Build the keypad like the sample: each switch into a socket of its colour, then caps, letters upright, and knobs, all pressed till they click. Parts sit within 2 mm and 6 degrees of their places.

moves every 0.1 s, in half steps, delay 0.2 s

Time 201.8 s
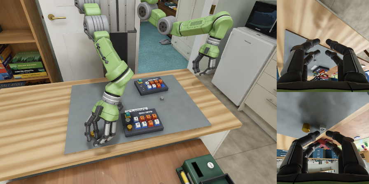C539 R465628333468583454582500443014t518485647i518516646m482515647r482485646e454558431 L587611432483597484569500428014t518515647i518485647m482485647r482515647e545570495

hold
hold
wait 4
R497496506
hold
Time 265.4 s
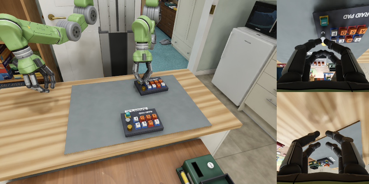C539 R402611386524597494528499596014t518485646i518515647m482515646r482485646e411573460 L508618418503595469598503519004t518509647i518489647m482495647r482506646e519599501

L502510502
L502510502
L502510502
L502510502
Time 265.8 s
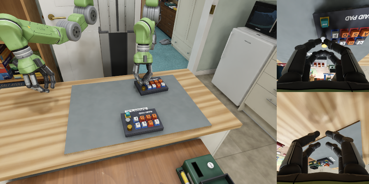C539 R402611386524597494528499596014t518485646i518515647m482515646r482485646e411573460 L509620418502595469598504519004t518509647i518489647m482495647r482506646e519600502

hold
hold
hold
Lt500491496i500515493m500512494
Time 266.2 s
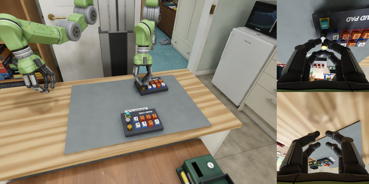C539 R402611386524597494528499596014t518485646i518515647m482515646r482485646e411573460 L509621418502595469598504519004t518509647i518489647m482495647r482506646e519600503

Lt500489495i500517492m500514492r500486493
Lt500488494i500519491m500517491r500483492
Lt500486493i500522489m500519490r500481490
Lt500485493i500524488m500521489r500479489
L502502502t500481490i500529484m500526485r500474485
L501508504t500478488i500533480m500530481r500470481
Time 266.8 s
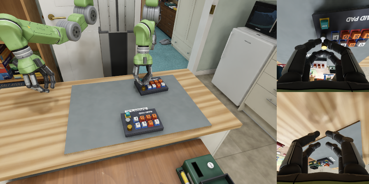C539 R402611386524597494528499596014t518485646i518515647m482515646r482485646e411573460 L509621418502595469598504519003t518509647i518489647m482496646r482506646e519600503

L501514506t501477487i500534479m500530480r500469481
L502522509m500530480
L504530513t501477487
L503534515
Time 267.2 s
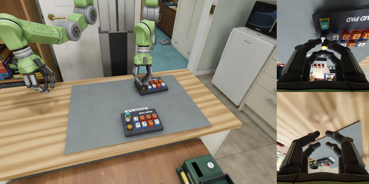C539 R402611386524597493528500596014t518485646i518515647m482515646r482485646e411573460 L509621418502595468598504519003t518509646i518489647m482496646r482506646e519600504

L503536515
hold
hold
L502526511
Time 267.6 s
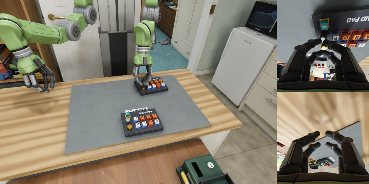C539 R402611386524597493528500596014t518485646i518515647m482515646r482485646e411573460 L509622418502594467598505519004t517508646i518488647m482496646r482506646e519601504

L501516504
L500508502
L500500500
hold
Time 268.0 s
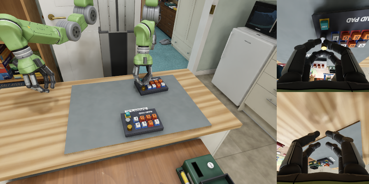C539 R402611386524597494528499596014t518485646i518515647m482515646r482485646e411573460 L509622418502595469598505520004t517508646i518489647m482496646r482506646e519600503

hold
hold
Lt501481490i500530483m500526484r500474484
Lt501498496i500511493m500505494r500494494
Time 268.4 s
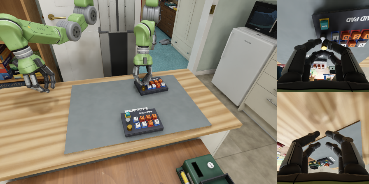C539 R402611386524597494528499596014t518485646i518515647m482515646r482485646e411573460 L509622418502595469598504519004t517508646i518489647m482496646r482506646e519600503

Lt501517500i500487499m500480500r500518500
Lt501524501i500478500m500471501r500527501
Lt501526501i500475501
Lt500512501i500485501
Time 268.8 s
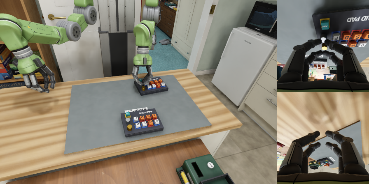C539 R402611386524597494528499596014t518485646i518515647m482515646r482485646e411573460 L508622418502595469598504519025t518522646i518481646m482482646r482518646e519600503

L504498503t500509501i500495500
Lt500508502
Lt500507501
hold
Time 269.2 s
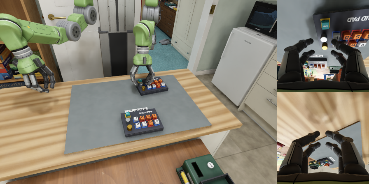C539 R402611386524597494528499596014t518485646i518515647m482515646r482485646e411573460 L508621418502595469598504519050t518532646i518467647m482467647r482533647e519600503

L504494503t500505500
L504480501
L524470505500508500500t500499500
L557468511502520500500t500496500
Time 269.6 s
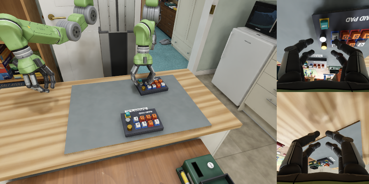C539 R402611386524597494528499596014t518485646i518515647m482515646r482485646e411573460 L509620418502595469598504519055t518537647i518467647m482467647r482533647e519600502

L589472515502532498500
L608476519502540498500
L620484521502542498500
L622488522503544496500
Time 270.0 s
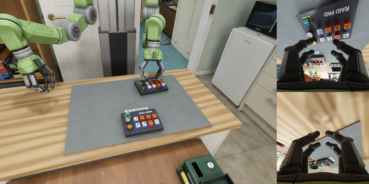C539 R402611386524597494528499596014t518485646i518515647m482515646r482485646e411573460 L525614420496596471600504498051t518534647i518467647m482467647r482533647e523597502

L620490521503544496500
L620492523503544496500
L618494523501544494500
L610496521501540494500
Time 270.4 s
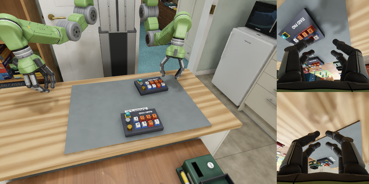C539 R402611386524597494528499596014t518485646i518515647m482515646r482485646e411573460 L551612425488596475594503466051t518534647i518467647m482467647r482533647e530591500

L600498521501536494500
L588498519501532496500
L577498515501528496500
L564498515501524496500
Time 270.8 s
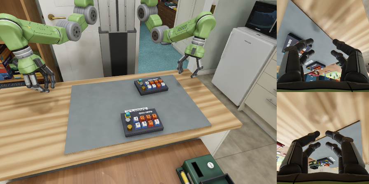C539 R402611386524597494528499596014t518485646i518515647m482515646r482485646e411573460 L573611429483596480581502442051t518534647i518467647m482467647r482533647e539583496

L551498512501520496500
L537498509501514496500
L525498507500510498500
L517498505500506498500
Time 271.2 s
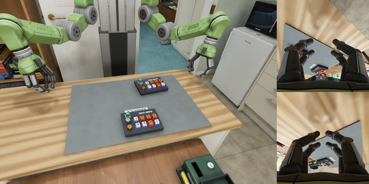C539 R402611386524597494528499596014t518485646i518515647m482515646r482485646e411573460 L585611432482597483572501430051t518534647i518467647m482467647r482533647e546578494

L509498504
hold
Le493480507
Le493480507
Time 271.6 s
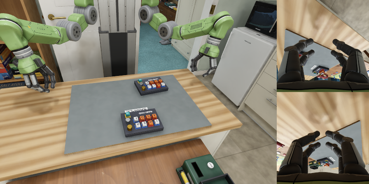C539 R402611386524597494528499596014t518485646i518515647m482515646r482485646e411573460 L587611432482597484570501428051t518534647i518467647m482467647r482533647e547577493

Le493480507
Le493480507
Le493478507
L498500502
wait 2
Le493478507
Le493478507
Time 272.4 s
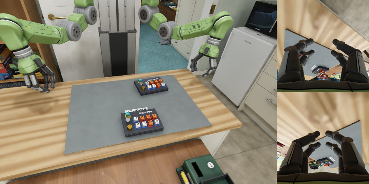C539 R402611386524597494528499596014t518485646i518515647m482515646r482485646e411573460 L587611432482597484570501428051t518534647i518467647m482467647r482533647e547577493

hold
hold
hold
hold
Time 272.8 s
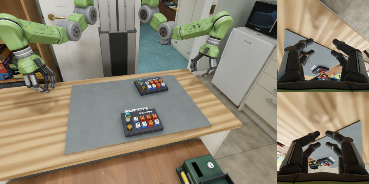C539 R402611386524597494528499596014t518485646i518515647m482515646r482485646e411573460 L587611432482597484570501428051t518534647i518467647m482467647r482533647e547577493

hold
hold
hold
hold
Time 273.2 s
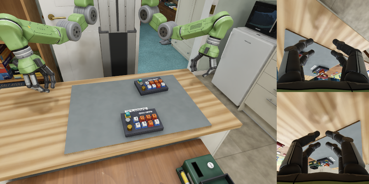C539 R402611386524597494528499596014t518485646i518515647m482515646r482485646e411573460 L587611432482597484570501428051t518534647i518467647m482467647r482533647e547577493

done
